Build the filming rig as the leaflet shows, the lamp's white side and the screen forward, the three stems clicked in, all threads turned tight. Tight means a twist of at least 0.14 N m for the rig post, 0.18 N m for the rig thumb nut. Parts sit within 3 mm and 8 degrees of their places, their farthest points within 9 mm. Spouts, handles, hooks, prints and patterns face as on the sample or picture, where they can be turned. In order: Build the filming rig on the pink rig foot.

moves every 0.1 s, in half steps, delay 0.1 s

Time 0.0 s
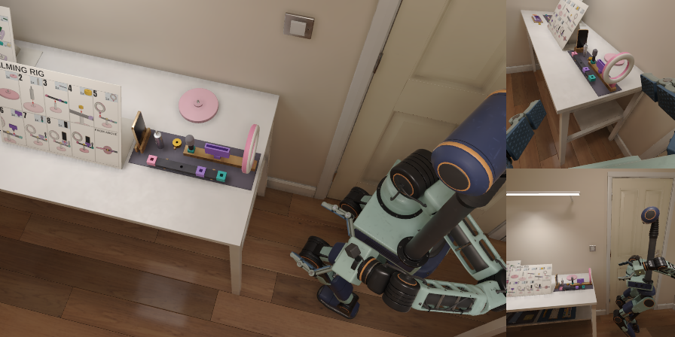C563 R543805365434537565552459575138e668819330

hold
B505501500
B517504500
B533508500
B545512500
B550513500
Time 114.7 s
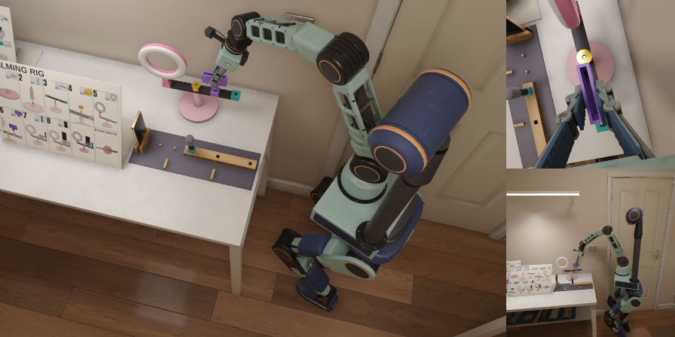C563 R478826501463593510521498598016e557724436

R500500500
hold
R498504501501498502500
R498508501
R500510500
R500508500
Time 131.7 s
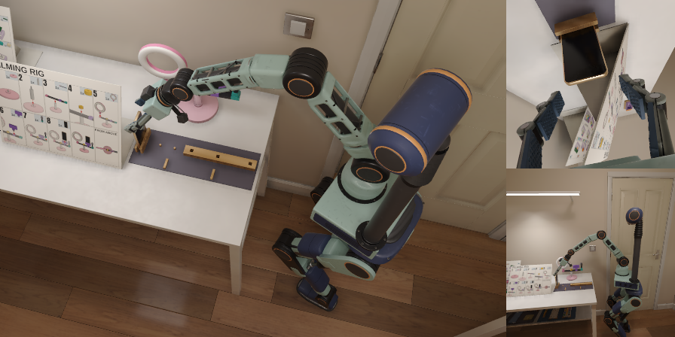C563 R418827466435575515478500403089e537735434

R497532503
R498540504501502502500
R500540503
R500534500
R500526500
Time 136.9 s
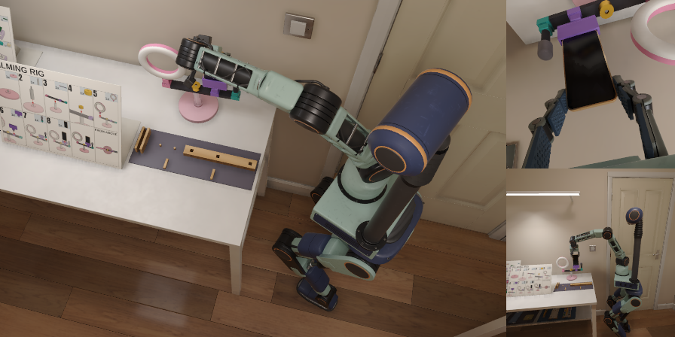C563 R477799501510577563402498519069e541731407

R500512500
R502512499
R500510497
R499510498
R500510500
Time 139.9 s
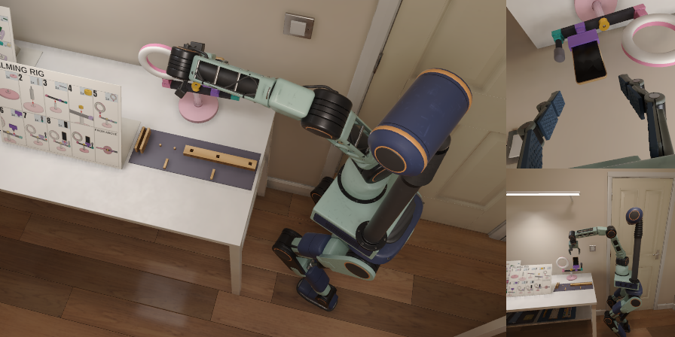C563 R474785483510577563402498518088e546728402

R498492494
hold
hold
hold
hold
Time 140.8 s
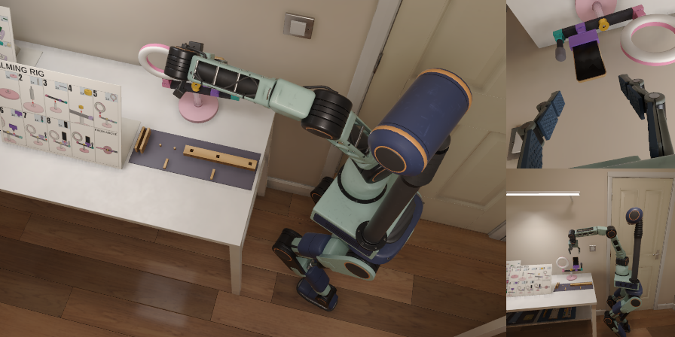C563 R474783482510577563402498519088e546728402

done
